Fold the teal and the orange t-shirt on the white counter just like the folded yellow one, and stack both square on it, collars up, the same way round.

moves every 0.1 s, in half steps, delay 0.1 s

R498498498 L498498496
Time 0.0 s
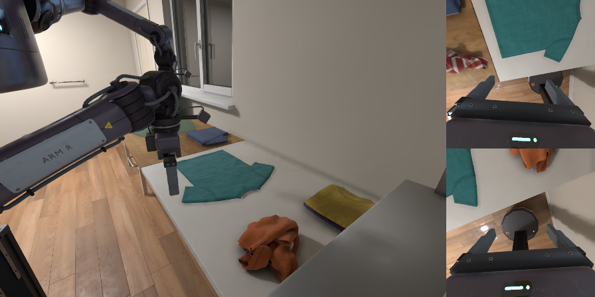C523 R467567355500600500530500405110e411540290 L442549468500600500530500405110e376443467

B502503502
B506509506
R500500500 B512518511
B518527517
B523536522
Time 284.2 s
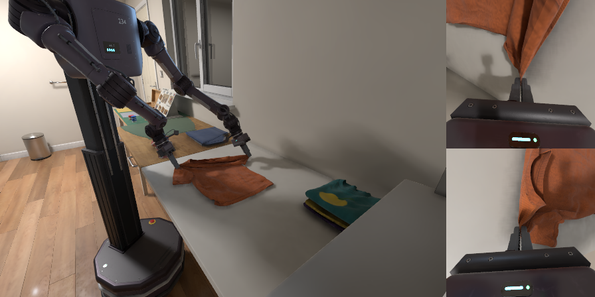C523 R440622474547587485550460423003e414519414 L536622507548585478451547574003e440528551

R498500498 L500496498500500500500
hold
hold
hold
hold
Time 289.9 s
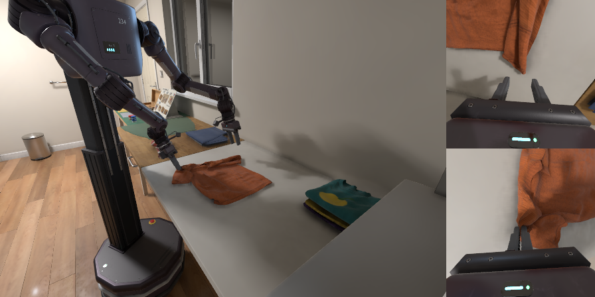C523 R443624473546588486551461423003e412520413 L515604507526597497445517582047e437526559

L461502465505500508500
L459504466505500508500
L459506464505500508500
L459510464505500508500
L459512468505500508500
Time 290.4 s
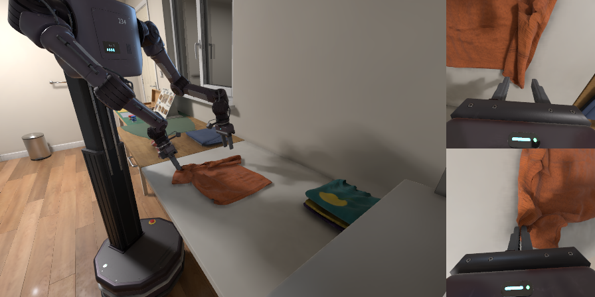C523 R443624473546588486551461423003e412520413 L505605498518598501445510583047e436530552

L459514470505502508500
L463518473505502508500
L468522477505500508500
L472530482503500506500
L479538488500500504500
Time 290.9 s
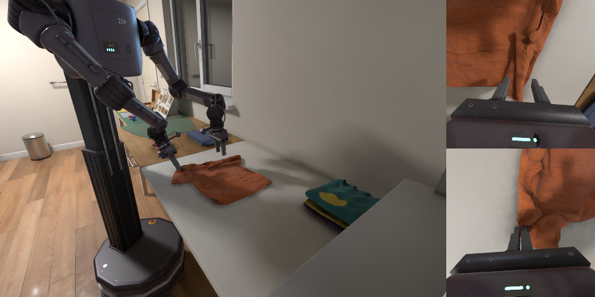C523 R443624473546588486551461423003e412520413 L495610490511599505445502583047e435533545

L487544493500500504500
L494548497
L498536498
L498514500
L498500500
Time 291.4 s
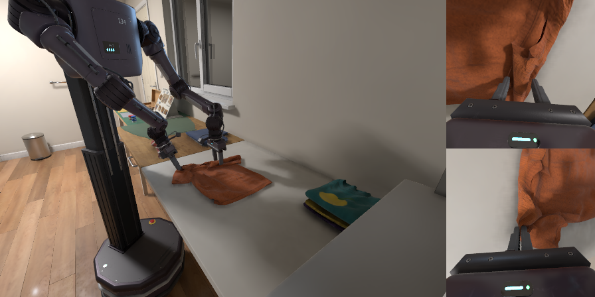C523 R443624474546588486551461423003e412520413 L492622488508599506445499584047e437533543

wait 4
L498498498
hold
hold
L498498498
hold
L498498498500500500497
hold
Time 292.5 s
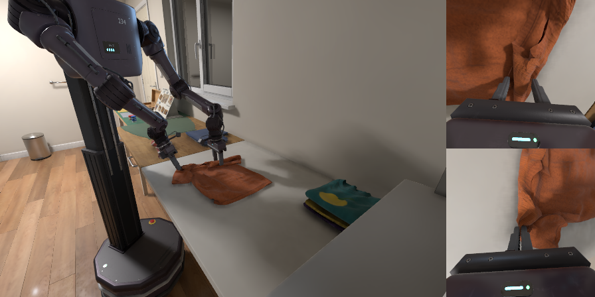C523 R443624473546588486551461423003e412520413 L492622488508599506445500584047e437533543

hold
L498500500500500498500
L498500500500500498497
L496500500
L496498500500498500497
L496500500
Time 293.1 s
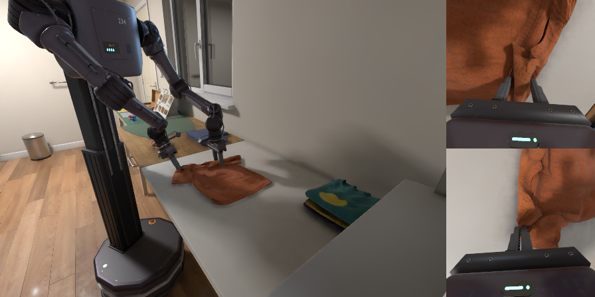C523 R443624473546588486551461423003e412520413 L492623488509599506445500583042e437533544

L498500500500500500497
hold
L498498500500500500497
hold
L498498498502500498497
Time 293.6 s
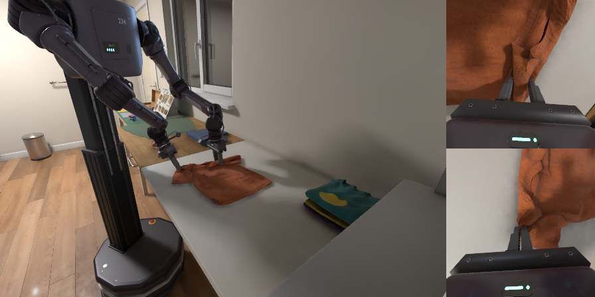C523 R443624473546588486551461423003e412520413 L492623488509599506444500583033e437533544

hold
L498498498500500500497
L498498500
L498498500500500500497
hold
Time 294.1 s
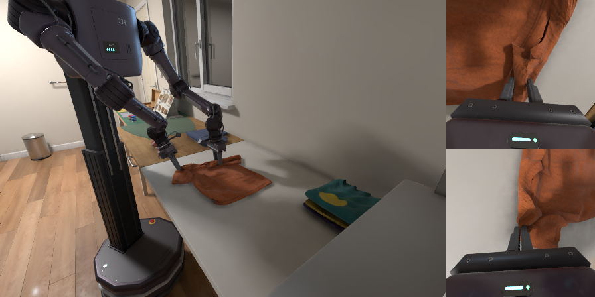C523 R443624473546588486551461423003e412520413 L492623488509599506444500583027e437533544

L498498498500500500497
hold
L498498498500500500497
hold
L498498500500500500497
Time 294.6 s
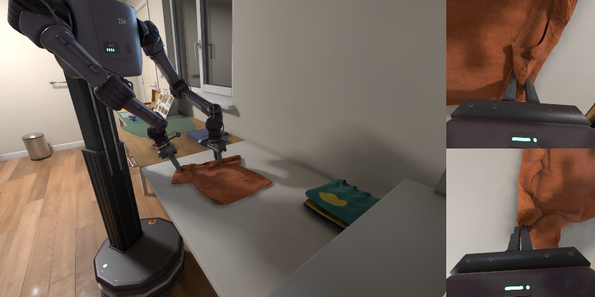C523 R443624473546588486551461423003e412520413 L492623488509599506444500583018e437533543

hold
L496498500500500498497
hold
L498498500500500500497
hold
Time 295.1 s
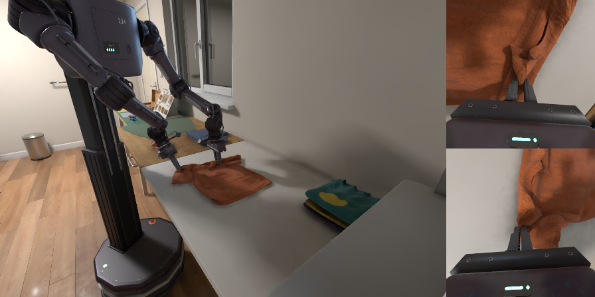C523 R443624473546588486551461423003e412520413 L492623488509599506444500583012e437533544

L498498498500500500497
hold
hold
hold
L498490504498500498500
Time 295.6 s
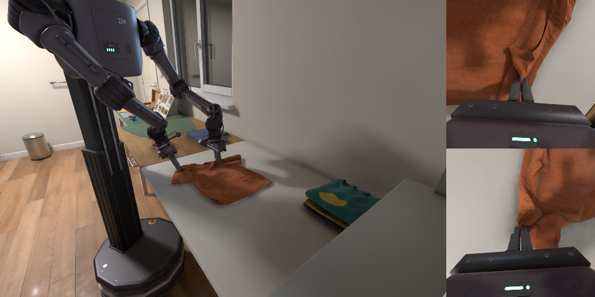C523 R443624473546588486551461423003e412520413 L492623488509599506444500583004e437533544

L499484510496500496500e487500517
L497484512496500496500
L495484510494500497500
L497482510494500497500
L499482512494500497500
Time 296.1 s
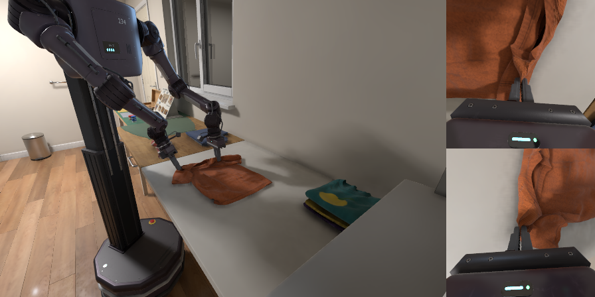C523 R443624474546588486551461423003e412520413 L492619491512599501445506583004e434532548

L497484510496500496500
L497484510496500496500
hold
L498496502
hold
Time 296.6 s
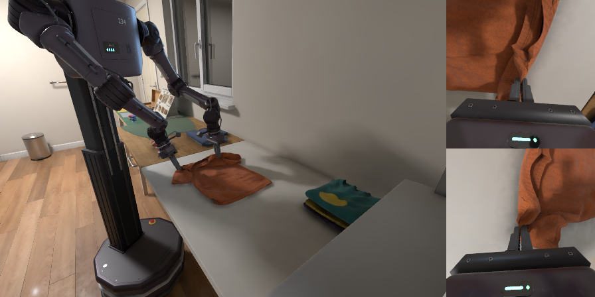C523 R443624474546588486551461423003e412520413 L492616493514599497445510583004e432531554

L500498498500500498500
hold
L496498500
hold
hold
hold
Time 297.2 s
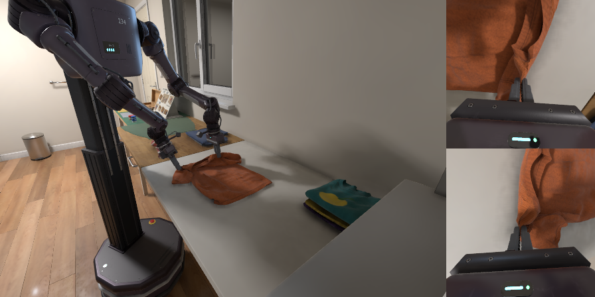C523 R443624473546588486551461423003e412520413 L492616493515599497445511583004e432531554

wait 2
R496496500 L497496510496500496500
R496494500 L498492520489500493500
R496492500 L496492524487500493500
R496492502 L496492522489500493500
R496494500 L496494520489500491500
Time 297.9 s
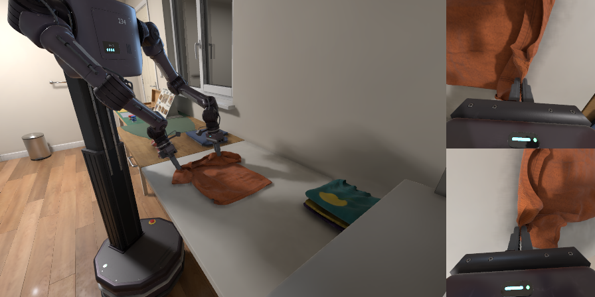C523 R442623474546588486551461423003e412520413 L492615497518598491445517582004e429528561

R496494498 L498494520487500491500
R496494500 L498496520487500493500
R494494501 L498498520489500493500
R494494501 L496500520489500491500
R494494501 L496500522489500491500
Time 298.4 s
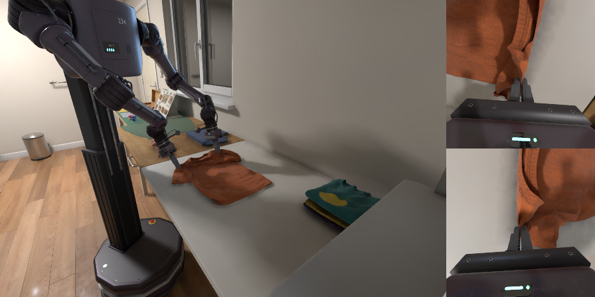C523 R442621474546588486551461423003e412520412 L492614503525595481447530579004e425523571

R494494501 L496502520489500491500
R494494501 L498504518489500491500
R494494501 L498508520489500491500
R494496501 L498512520489500491500
R492496499 L498512520489500491500
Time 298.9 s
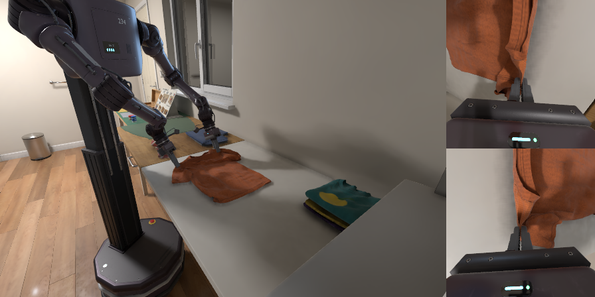C523 R441620475546588487551461423003e412521412 L492616508532590471450542576004e420518577

R492496499 L498512520489500493500
L499506512493500495500
R494498499
hold
hold
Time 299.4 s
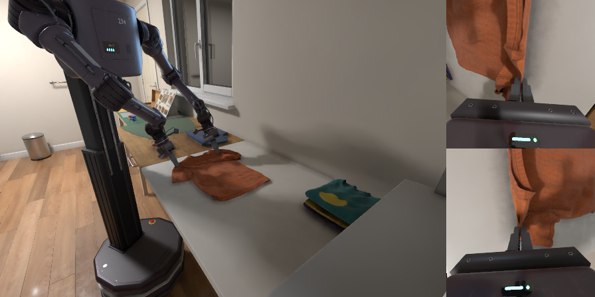C523 R440619475546588486551461423003e411521411 L491618512536586464453550572004e418516579

R500502502 L505500506
R505504508 L511504511
R505506512 L513504513502498500500
R505506510498500498500 L511504511
R507506507 L511506509
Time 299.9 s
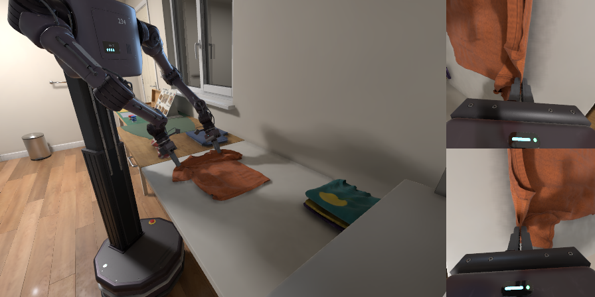C523 R442620477546588486551461423003e411521414 L493620514536586464452550572004e419517578

R507508505 L511508507
R506510503 L511510507
R504510502 L509510505
R502508500 L504506504
R498502500
